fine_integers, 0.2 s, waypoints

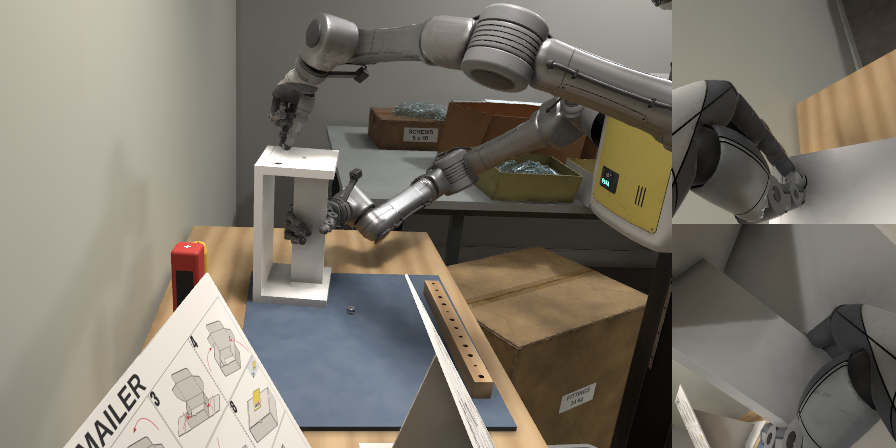R 700 -105 157, 3 100 -1, 100 -3 3, 20, tips 15 25 131, 23 67 131, 7 55 131, -11 65 131. L 747 -206 308, 23 15 -96, -34 94 6, 2, tips 16 -38 134, 17 -64 135, 7 -48 69, -11 -46 62. Base. Camera 805 1023 590, -13 -93 -35, -99 12 6
70028,-10515,15742,-12255,-12195,-12459,2030,1460,2478,13120,2318,6742,13144,686,5514,13084,-1130,6474,13062,74726,-20620,30766,-4920,28366,1533,167,1646,-3795,13428,1696,-6355,13539,675,-4810,6920,-1112,-4621,6205,0,0,0

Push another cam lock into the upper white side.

70014,-10484,15809,-12263,-12365,-12505,529,859,6674,11521,2294,5236,12731,615,4761,12785,-1128,6100,12971,74657,-20586,30438,-4919,28369,1531,0,1735,-4526,13220,1791,-5682,13342,664,-4799,6986,-1110,-4629,6207,-13,-1,4
